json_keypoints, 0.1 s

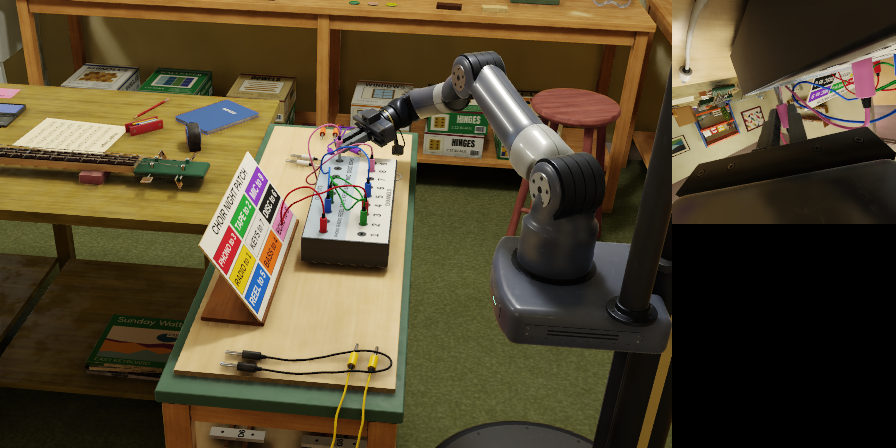R 514 -442 116, 75 59 -28, -62 78 -1, 14. Base. Camera 378 1486 998, 7 -87 -49, -100 -9 2
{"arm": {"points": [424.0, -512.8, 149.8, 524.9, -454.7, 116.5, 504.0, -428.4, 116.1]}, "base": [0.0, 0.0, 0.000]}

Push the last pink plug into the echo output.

{"arm": {"points": [423.7, -512.6, 147.3, 520.8, -449.3, 114.6, 508.4, -433.7, 114.2]}}
